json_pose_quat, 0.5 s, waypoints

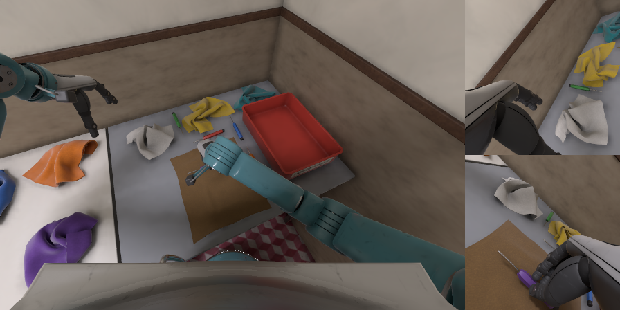R 443 78 33, 1 1 -100, 91 41 1, 5, tips 15 36 124, 21 56 126, 4 56 125. L 481 335 220, 0 0 -100, -100 0 0, 96, tips 15 12 123, 21 -106 124, 4 -106 125. Base. Head 0 57. Camera 143 0 555, 54 0 -84, 0 -100 0
{"right": {"position": [0.443, 0.078, 0.033], "rotation": [0.003, 0.543, 0.839, 0.007], "gripper": 0.005, "thumb": [0.015, 0.036, 0.124], "index": [0.021, 0.056, 0.126], "middle": [0.004, 0.056, 0.125]}, "left": {"position": [0.481, 0.335, 0.220], "rotation": [0.000, -0.707, 0.707, 0.001], "gripper": 0.096, "thumb": [0.015, 0.012, 0.123], "index": [0.021, -0.106, 0.124], "middle": [0.004, -0.106, 0.125]}, "base": [0.000, 0.000, 0.000], "head": [-0.001, 1.000]}

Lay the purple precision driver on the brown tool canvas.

{"right": {"position": [0.443, 0.078, 0.021], "rotation": [0.005, 0.543, 0.840, 0.008], "gripper": 0.000, "thumb": [0.016, 0.043, 0.122], "index": [0.020, 0.050, 0.124], "middle": [0.005, 0.052, 0.124]}}
